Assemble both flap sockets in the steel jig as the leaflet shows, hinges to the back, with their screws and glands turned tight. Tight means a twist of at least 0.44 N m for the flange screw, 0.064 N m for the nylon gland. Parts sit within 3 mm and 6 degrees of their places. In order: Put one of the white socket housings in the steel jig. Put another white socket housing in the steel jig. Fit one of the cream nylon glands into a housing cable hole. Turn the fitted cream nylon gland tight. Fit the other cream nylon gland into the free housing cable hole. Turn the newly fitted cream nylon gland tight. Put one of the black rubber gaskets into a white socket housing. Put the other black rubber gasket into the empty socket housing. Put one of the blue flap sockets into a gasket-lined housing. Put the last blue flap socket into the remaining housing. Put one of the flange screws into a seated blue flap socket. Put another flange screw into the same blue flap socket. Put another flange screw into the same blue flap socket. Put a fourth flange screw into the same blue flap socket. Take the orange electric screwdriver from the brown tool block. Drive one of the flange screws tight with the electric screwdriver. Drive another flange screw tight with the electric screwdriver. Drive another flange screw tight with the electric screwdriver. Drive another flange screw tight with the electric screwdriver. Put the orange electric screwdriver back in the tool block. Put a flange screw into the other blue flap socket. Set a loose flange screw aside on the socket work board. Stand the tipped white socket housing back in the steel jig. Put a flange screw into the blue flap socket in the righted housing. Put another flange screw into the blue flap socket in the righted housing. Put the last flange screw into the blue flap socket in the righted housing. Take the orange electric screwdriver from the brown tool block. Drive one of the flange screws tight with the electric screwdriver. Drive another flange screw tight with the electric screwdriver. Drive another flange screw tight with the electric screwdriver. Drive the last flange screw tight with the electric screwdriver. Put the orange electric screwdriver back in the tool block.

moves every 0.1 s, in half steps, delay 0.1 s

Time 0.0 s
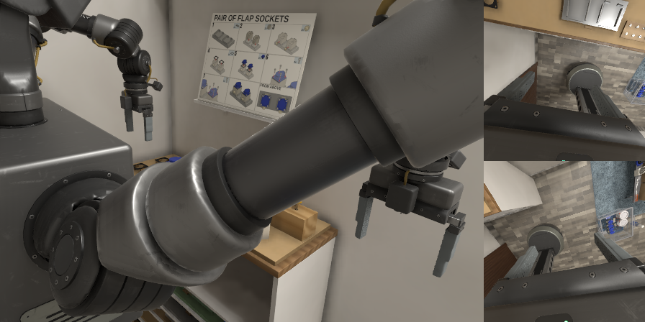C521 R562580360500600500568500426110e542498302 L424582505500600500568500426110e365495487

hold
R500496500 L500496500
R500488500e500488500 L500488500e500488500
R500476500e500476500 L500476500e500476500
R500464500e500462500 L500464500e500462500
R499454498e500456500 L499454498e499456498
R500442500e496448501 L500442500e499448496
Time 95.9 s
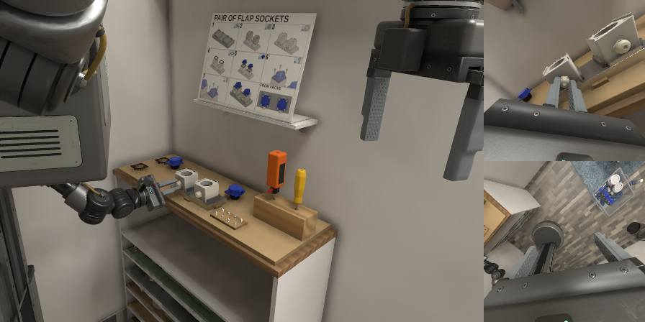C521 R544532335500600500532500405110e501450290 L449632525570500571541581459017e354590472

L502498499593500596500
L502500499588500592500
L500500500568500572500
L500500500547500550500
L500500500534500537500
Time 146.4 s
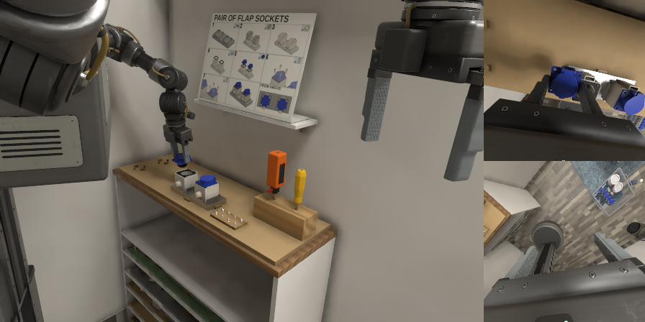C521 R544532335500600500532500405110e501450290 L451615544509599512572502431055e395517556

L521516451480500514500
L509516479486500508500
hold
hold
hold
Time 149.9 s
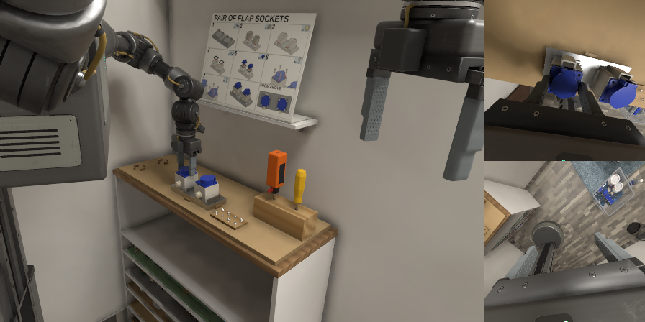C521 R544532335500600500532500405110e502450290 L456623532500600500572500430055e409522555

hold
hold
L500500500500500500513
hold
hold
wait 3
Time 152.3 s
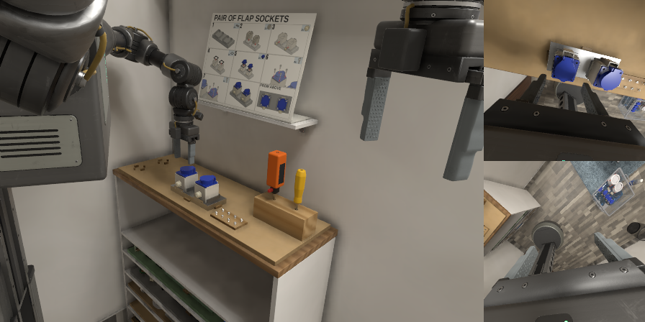C521 R544532335500600500532500405110e501450290 L454611530500600500572500430068e406517556

hold
hold
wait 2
B493500500
B479500500
B463500500
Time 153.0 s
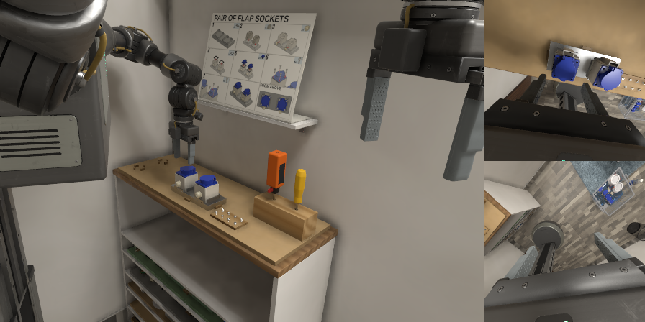C521 R544532335500600500532500405110e501450290 L454611530500600500572500430068e405517556

B451500501
B444500501
B443500501
B447500501
L507502503 B457500500
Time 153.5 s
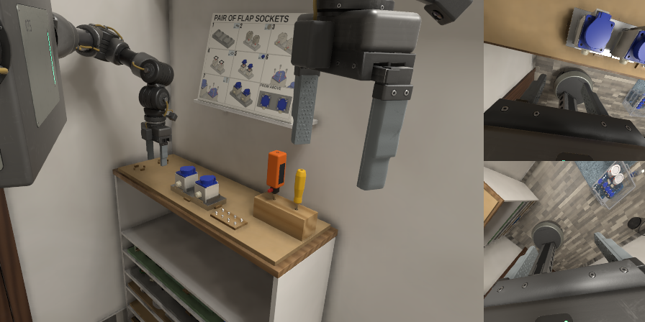C521 R518532327500600500532500405110e477450282 L429610522500600500572500430068e382517548

B471500500
B487500500
hold
hold
hold
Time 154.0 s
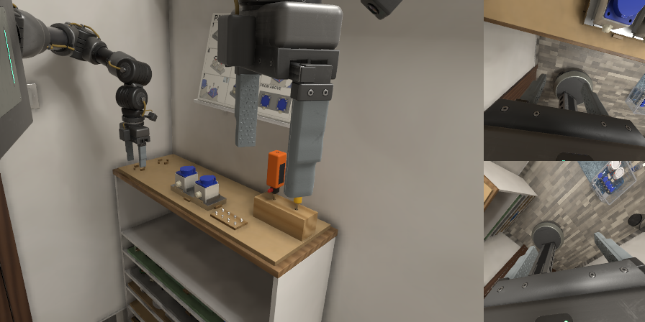C521 R507532323500600500532500405110e465450278 L417611518500600500572500430068e369517544

hold
hold
hold
hold
hold
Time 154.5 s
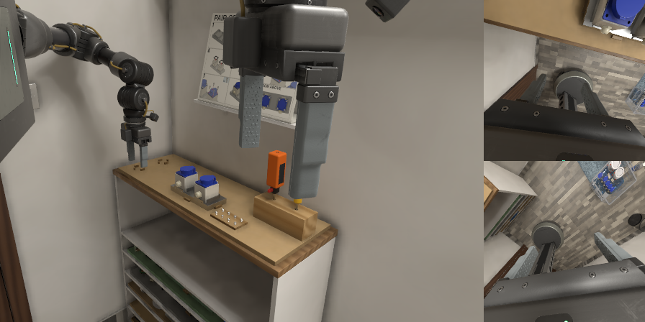C521 R507532323500600500532500405110e465450278 L417611518500600500572500430068e369517544

L512492499502518499460
L523488494502536496460
L553502485503554493460
L583526475505564494500
L607546468506570498465
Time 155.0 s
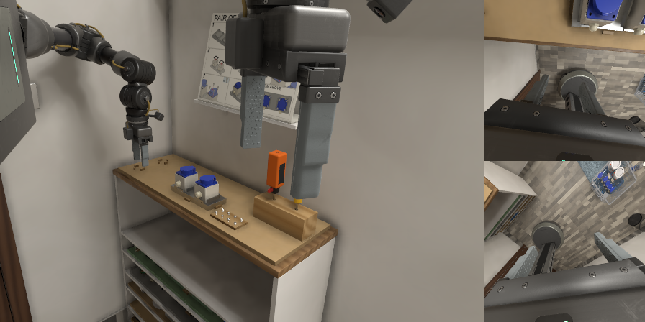C521 R507532323500600500532500405110e465450278 L422610517502600501557499418052e372518544

L618554463508568501500
L619554457506566505500e643530460
L615550455506564508500
L614546453505564511500
L612542450504560509500
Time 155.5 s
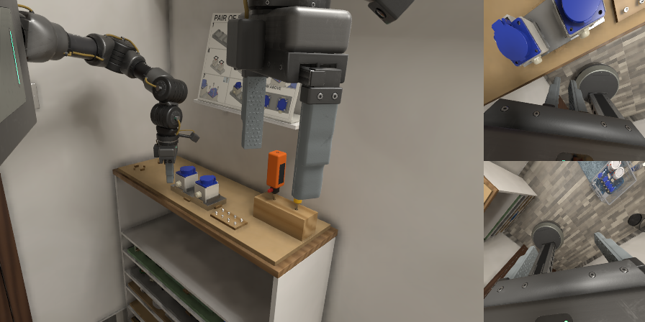C521 R508532323500600500532500405110e465450278 L449622507502600504503504400017e404525536

L615540448500558507500
L617540447498556504500
L615540448494558502500
L607538451493560497500e582516415
L578530465492556496500e560508436
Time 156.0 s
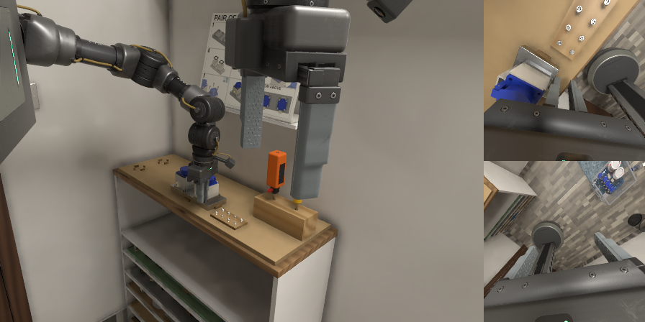C521 R508532323500600500532500405110e465450278 L477632495497600504455502411017e432532515

L542520480495544496500e531504464
L514510495498526497500
hold
hold
L500500500
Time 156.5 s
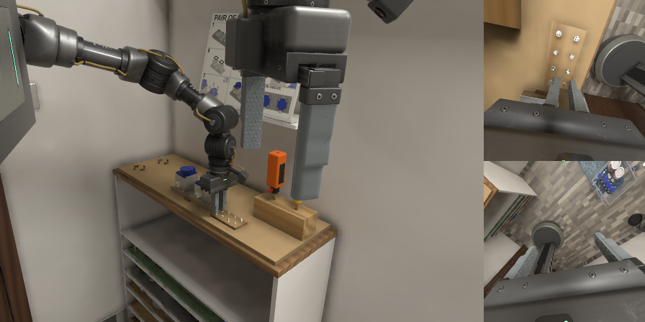C521 R508532323500600500532500405110e465450278 L487637489500600500430500429017e440533506

hold
L500502500
L498508501
L497510502498498501500
L497510502
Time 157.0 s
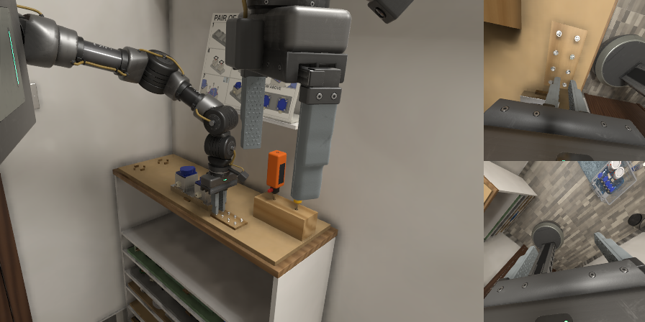C521 R508532323500600500532500405110e465450278 L487637489500600500430500429017e439534506

L498506501
hold
L500502500500500500483
L500500500
hold
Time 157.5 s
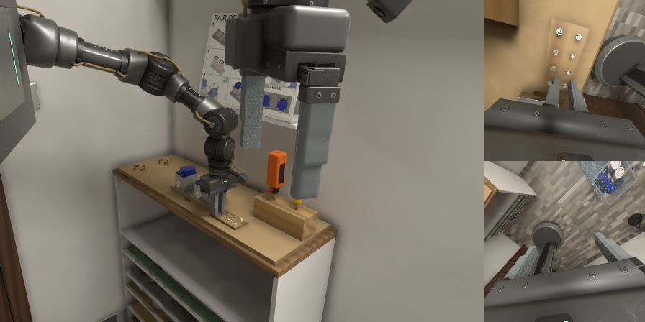C521 R508532323500600500532500405110e465450278 L487639490500600500431499428015e439535506

hold
L501492502
L501480502
L500458503503514498500
L498436504507538493500
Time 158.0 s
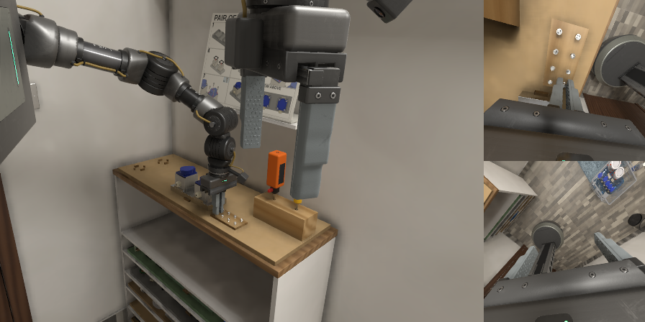C521 R508532323500600500532500405110e465450278 L487638490499600499431499428008e439534506

L493422505512562489500
L486422508515574490500
L478434511517578493500e480436531
L470450516518580494500e478442531
L464468518519580496500e479454525
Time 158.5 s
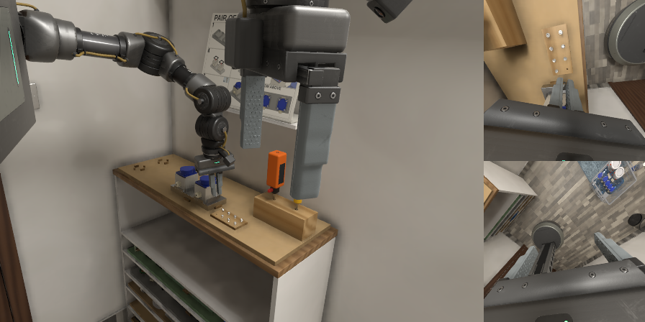C521 R507532323500600500532500405110e465450278 L485621491509599507406510469008e435520515

L459480522520580498500
L458482527523580501500
L457486533522578504500
L456486538520578508500e461484535
L457486543518580512500e452492539
